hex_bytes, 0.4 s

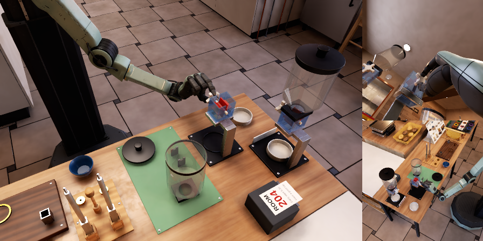R 113 672 753, 48 -6 -88, 4 -100 9, 3, tips 16 42 146, 22 75 150, 8 54 76, -14 52 67. Camera 878, 0 73 69, 100 0 0

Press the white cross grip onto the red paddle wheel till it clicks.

7DC8257808007FD800FFF7BE7EC8107F1831827800800800800800800
